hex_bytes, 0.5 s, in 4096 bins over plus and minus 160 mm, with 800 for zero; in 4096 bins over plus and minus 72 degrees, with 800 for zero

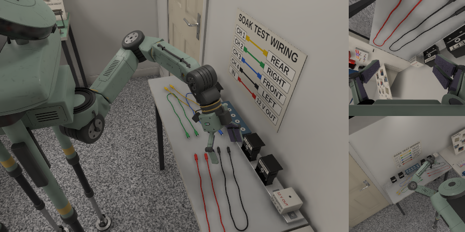R 164 593 500, 35 84 -40, 65 9 76, 120. Base. Camera 756, 0 66 75, 100 1 0

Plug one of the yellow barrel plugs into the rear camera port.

B87CD44CB6E0983502001800800800
